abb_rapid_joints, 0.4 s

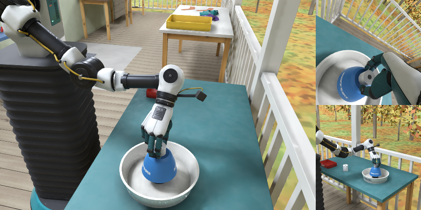R joints 47 9 49 -30 -103 99, 541 -423 139, 1 0 -100, -37 -93 -1, 42, tips 15 18 124, 24 75 126, 7 76 126, -10 40 66, -21 39 59. Torso joints 413. Base. Camera 564 -977 642, -5 85 -53, 100 8 2
MoveAbsJ [46.6,9.2,49.0,-30.0,-103.4,99.5], vmax, fine, tool0;
g_MoveTo 41.9;
Set_thumb [15.5,18.5,124.4];
Set_index [23.9,75.2,125.7];
Set_middle [6.8,75.6,125.6];
Set_ring [-9.6,40.2,65.7];
Set_little [-21.2,39.2,59.3];
Set_torso [413.1];
Set_base [0.0,0.0,0.0];

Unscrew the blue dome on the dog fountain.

MoveAbsJ [49.1,8.9,44.4,-30.0,-104.8,104.4], vmax, fine, tool0;
Set_thumb [15.4,18.6,124.4];
Set_index [23.9,75.7,125.7];
Set_middle [6.8,75.2,125.6];
Set_little [-21.0,39.2,59.5];
